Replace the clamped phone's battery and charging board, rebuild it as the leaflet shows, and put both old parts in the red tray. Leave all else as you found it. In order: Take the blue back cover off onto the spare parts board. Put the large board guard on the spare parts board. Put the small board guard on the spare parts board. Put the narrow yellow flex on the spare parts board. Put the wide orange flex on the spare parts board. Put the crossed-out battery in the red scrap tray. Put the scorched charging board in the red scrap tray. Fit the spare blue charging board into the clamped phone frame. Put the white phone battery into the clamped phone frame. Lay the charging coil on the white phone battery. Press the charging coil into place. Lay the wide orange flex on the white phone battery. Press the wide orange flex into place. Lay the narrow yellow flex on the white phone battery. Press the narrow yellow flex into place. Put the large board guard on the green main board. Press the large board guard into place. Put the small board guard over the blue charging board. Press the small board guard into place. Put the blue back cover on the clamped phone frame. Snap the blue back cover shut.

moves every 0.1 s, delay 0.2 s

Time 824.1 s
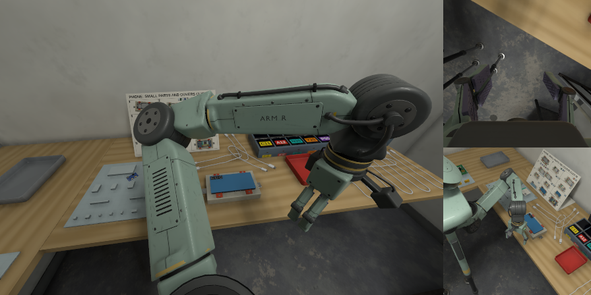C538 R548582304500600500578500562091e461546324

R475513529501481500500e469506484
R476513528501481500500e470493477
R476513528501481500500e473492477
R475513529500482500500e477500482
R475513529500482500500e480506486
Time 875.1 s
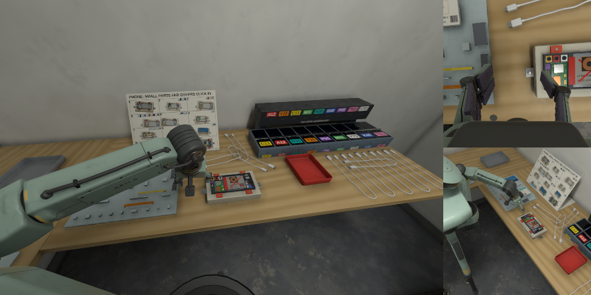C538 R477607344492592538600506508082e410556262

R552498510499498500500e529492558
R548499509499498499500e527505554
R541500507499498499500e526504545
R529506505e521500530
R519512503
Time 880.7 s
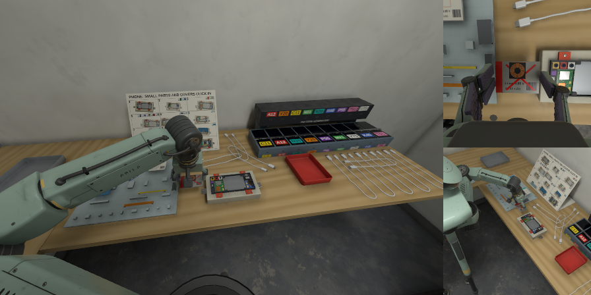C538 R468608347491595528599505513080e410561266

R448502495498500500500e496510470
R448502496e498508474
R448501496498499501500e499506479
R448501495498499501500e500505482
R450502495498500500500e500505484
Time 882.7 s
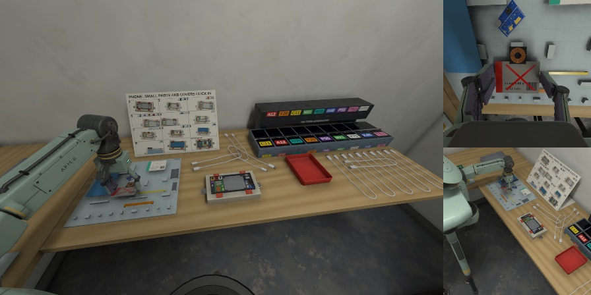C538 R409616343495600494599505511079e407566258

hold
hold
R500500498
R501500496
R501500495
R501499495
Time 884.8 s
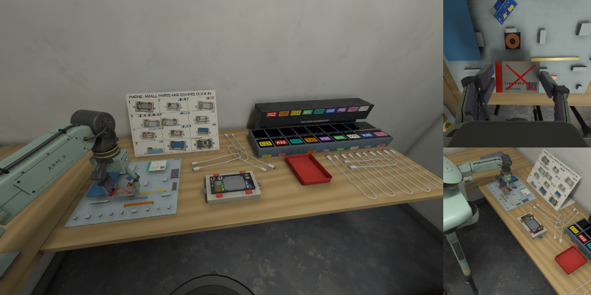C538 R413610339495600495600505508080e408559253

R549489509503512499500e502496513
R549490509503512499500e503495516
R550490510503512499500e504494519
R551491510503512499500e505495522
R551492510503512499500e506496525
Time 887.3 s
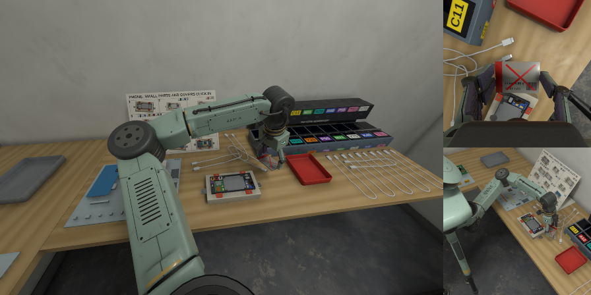C538 R548599364517597517553505415080e454554324

R550507509502512496500e537510516
R550508510502511497500e538511514
R550509510502511497500e540510512
R548509509502511496500e537510509
R544508508501511496500
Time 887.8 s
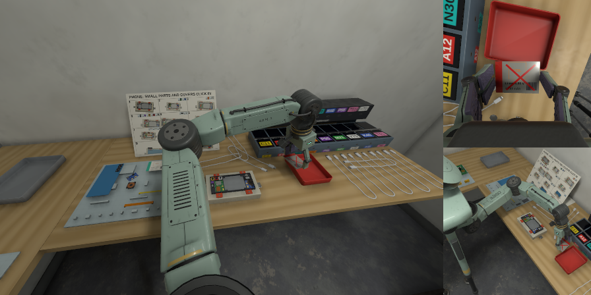C538 R579603369526596514531505405080e480559335

R537508507501509497500
R525512506501506498500
R515515504501503499500
R505515502501501499500
R501513501
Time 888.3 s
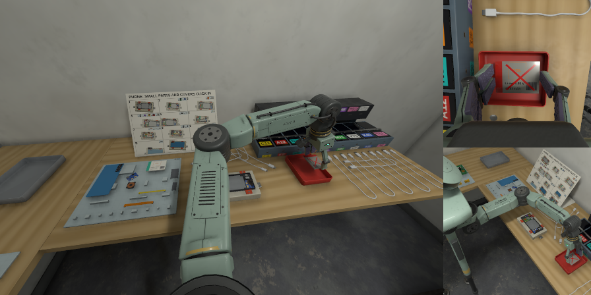C538 R598608373532594510516505401080e493564337

R499507501
hold
hold
hold
R500500500
hold
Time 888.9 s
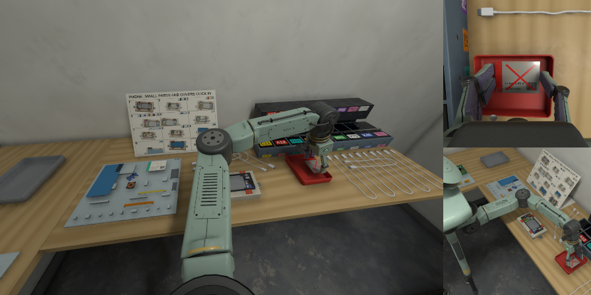C538 R599613373533594511515506401080e494568338

hold
R500505500
R500510500499501500500e498503500
R500513500e498503500
R500513501
R500512500
R500509500
R500506500
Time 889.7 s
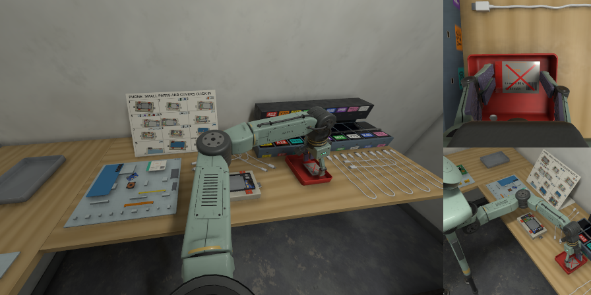C538 R599618373533594510514505401080e494569338

R500504500
R500503500
hold
hold
R500501500500500500510
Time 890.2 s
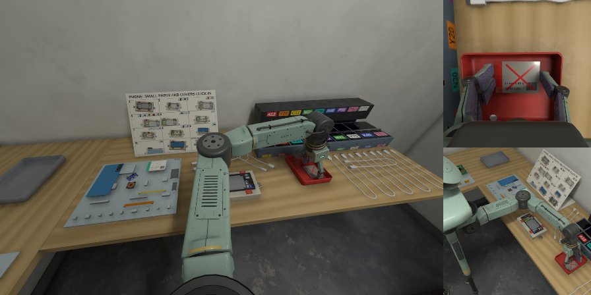C538 R599621373533594510514505401080e494571338

R500501500500500500507
hold
hold
hold
hold
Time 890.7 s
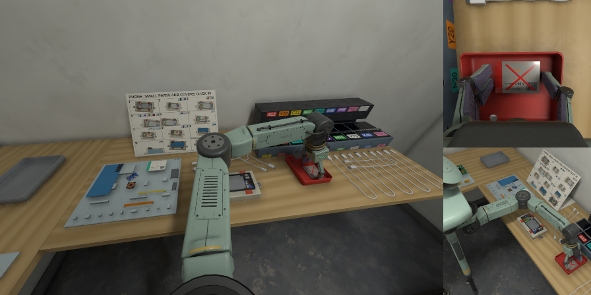C538 R599622373533594510514505401087e494571338

R500492500
R500484500
R499475500
R496473499e499484498
R487477494499500502500
R475486490499500504475
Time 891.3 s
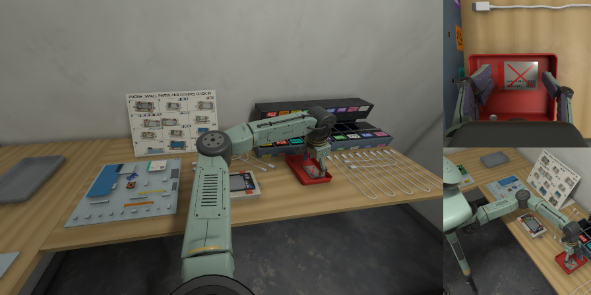C538 R599614373533594510514505401087e493567338

R464494486499500506500
R457497483498500508500e471490495
R454498482497500508500e468489493
R453498481497500509500e469490492
R452498481497500509500e470491491
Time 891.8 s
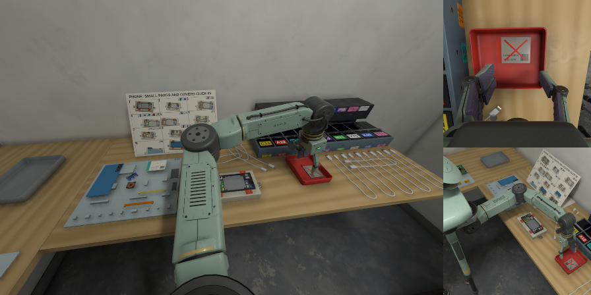C538 R584608367525596509514505401073e483562336

R451498480497500509500e469491489
R451498480497500509500e468490487
R452498481497500509500e472491487
R451498481497500509500e470492485
R453498481497500509500e473493485
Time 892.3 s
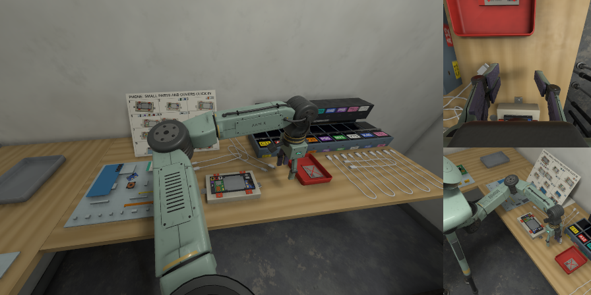C538 R559607357511599505514503401062e466557330

R453498481497500509500e473492483
R454498481497500509500e473493482
R458498483497500508500e476494483
R465500486498500506500e480496485
R476507491498500505500
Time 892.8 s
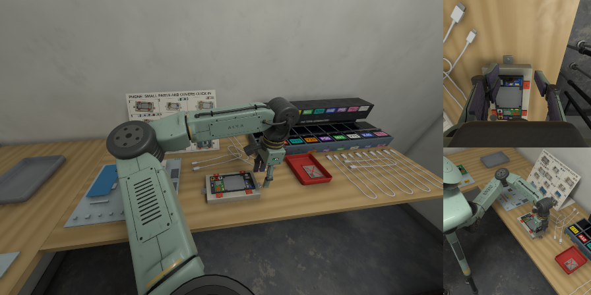C538 R531605346494600500514501401062e447552319

R485513494
R494514497
R498512499
R499507500500500501500
R500503500
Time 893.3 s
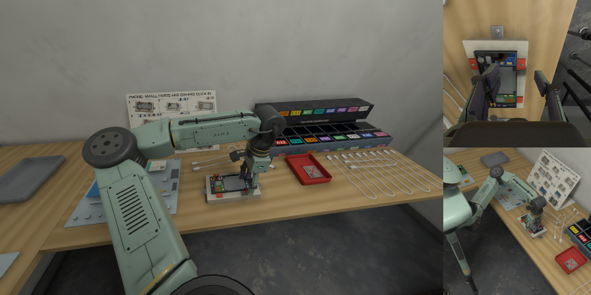C538 R522610342489599498514500401062e443554316

hold
hold
hold
R500502500
R500505500
R500506500
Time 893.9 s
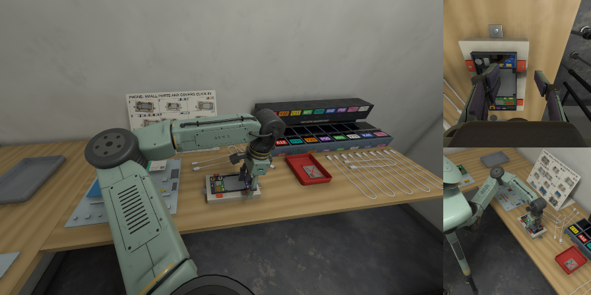C538 R522612342488599498514500401062e443555317

R500505500
R500504500
R501504501500500499500
R502503501501500497500
R502501501501500494500
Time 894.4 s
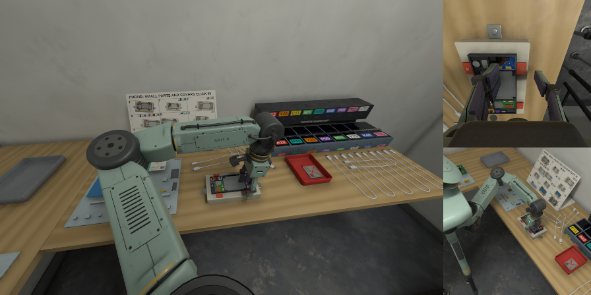C538 R522615342488599498514500401062e443557317

R503502500501500492500e487508492
R504502500501500492500
R503501500501500494500
R503500500499501497500
R503496501493501498500
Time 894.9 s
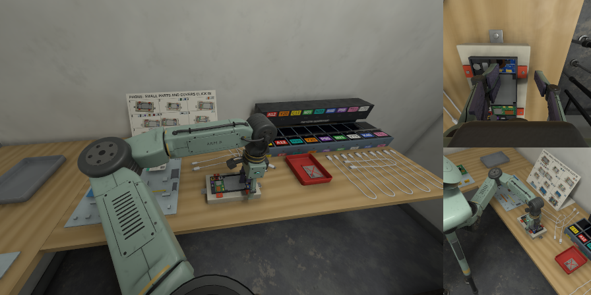C538 R523615342498600500514500401062e438560314

R503493502488501498500
R503492503486501496500
R503492502486501495500
R504494498491501496500
R505496494495501498500
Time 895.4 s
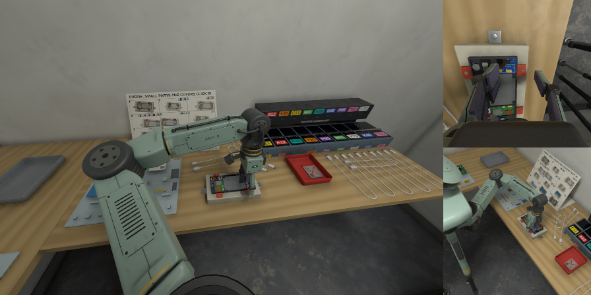C538 R522613343503598483515483403062e439564317

R505497490e501497500
R505499489498502500500
R502499491498502501500
R498499495499503502488
R497499500501502501500
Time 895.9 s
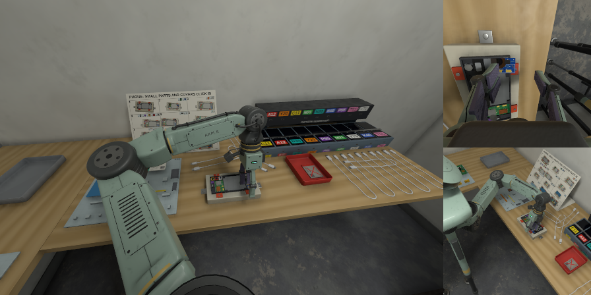C538 R523612340503597475515475404062e440563317

R498499503504500500500
R500499505506500499500
R502499506506500499500
R505500507505500499500
R508501507504500500500
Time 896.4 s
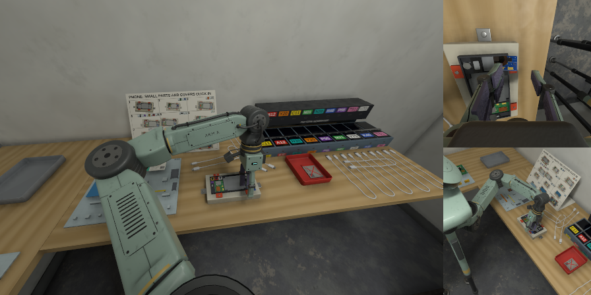C538 R522611340502598479513479403050e439563316

R512502508505500500500
R515502509505500500500e511494507
R514501508504500501500
R510500506503500501500
R506500503502500500500
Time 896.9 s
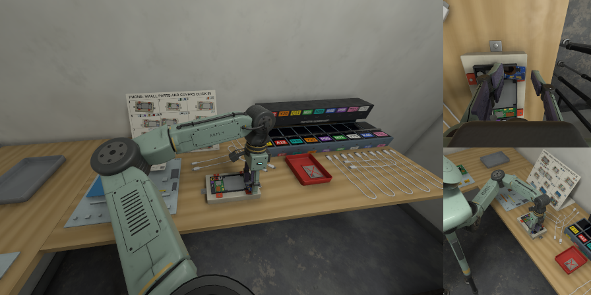C538 R527612344502599488513488402050e442561318

hold
hold
hold
hold
R500504500
R500508500
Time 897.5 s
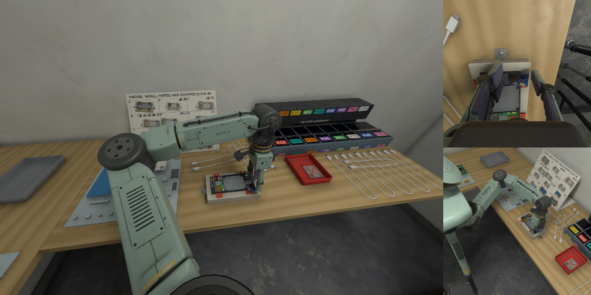C538 R530612346501600491513491401050e445560320

R500508499500499500500
R500504498
R500503499
R500503500
hold
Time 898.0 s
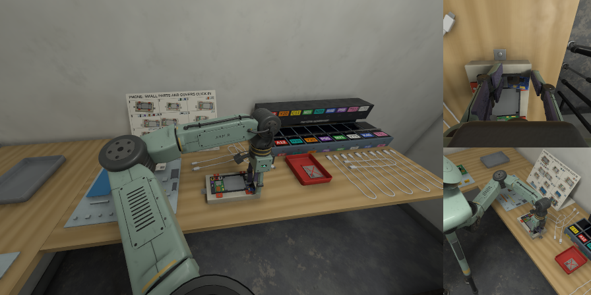C538 R530615346501600491514491401050e445562320

R500502500500500500486
hold
hold
hold
hold
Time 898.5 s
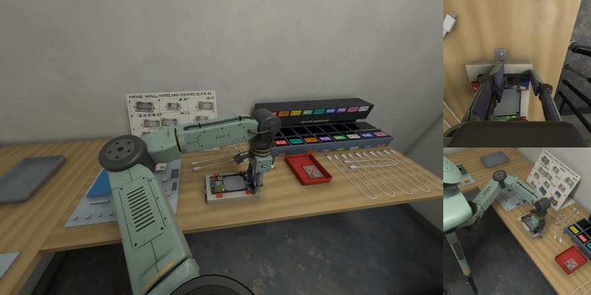C538 R530615346501600492514492401041e445562320

hold
R500502499499500500496
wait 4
R500499499
R499496498
R499492499
R499490500
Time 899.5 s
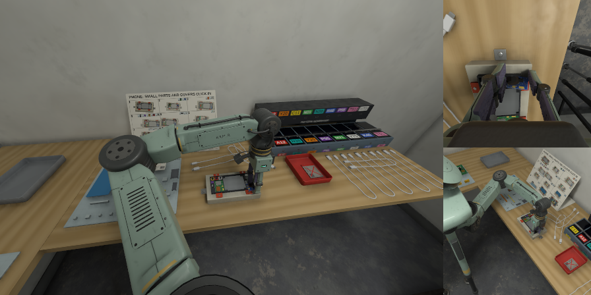C538 R530614346501600491514491401039e445562320

R500494500
hold
hold
R500493501
R501486501e502491499
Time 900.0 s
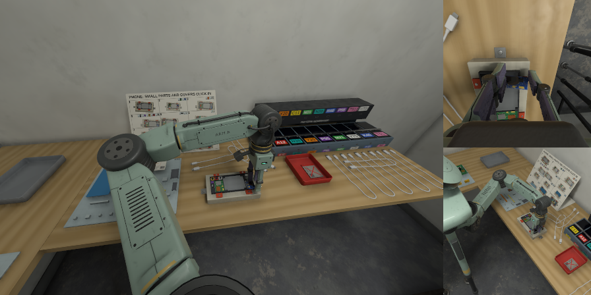C538 R530611345501600491514491401039e445560320

R506486504e507490502
R513491507501500500500e512493506
R521496511e520497512
R527499516501500500500e526497515
R535501520502500500500e534497518
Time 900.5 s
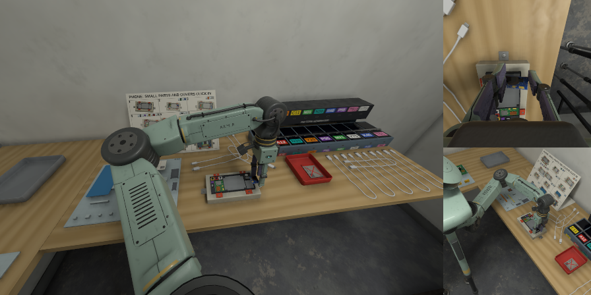C538 R535606348501600492514492401039e450557322

R542501524e541497519
R545501525503500500500
R546501526
R546501525503500500500
R546501526503499500500e549501510
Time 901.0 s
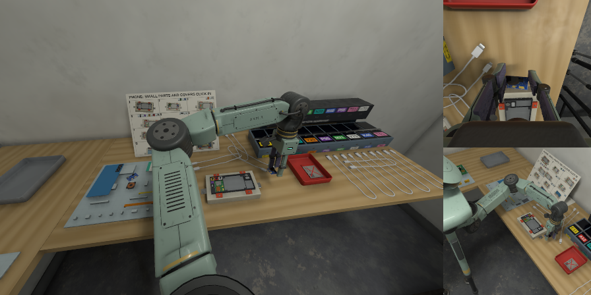C538 R554606359500600494514494401039e467556330

R545501526503499499500e548499506
R544501526503500499500e550501504
R540502522503500500500e546502501
R533503518503500500500
R524507514
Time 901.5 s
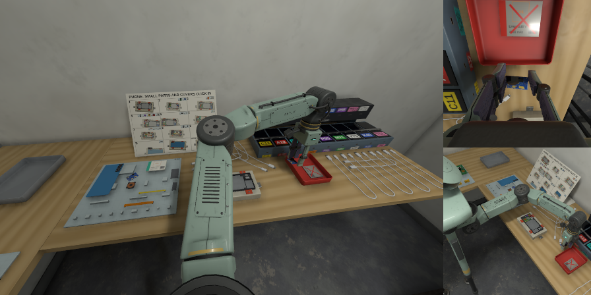C538 R580607374500600497515497401039e500557336

R514514509
R506516505
R502513501
R500507500
R500502500
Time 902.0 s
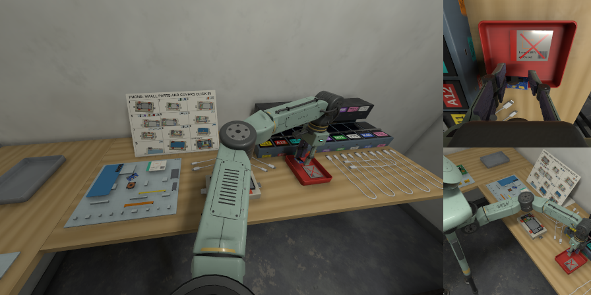C538 R588613378500600499515499401039e509561336

hold
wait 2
R500504501501499500500
R500509502
R500513502
R500514501
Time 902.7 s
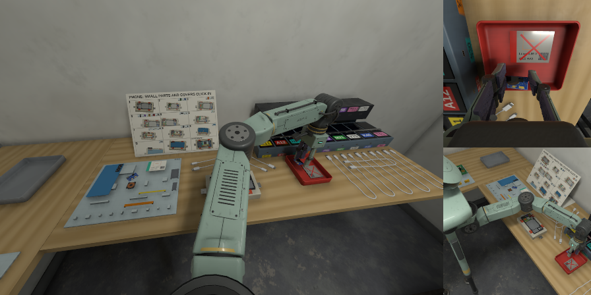C538 R588615379500600500516500401039e508563336

R500513500e499504501
R500510500e499500500
R499506500e500501501
R500504500
R500503500
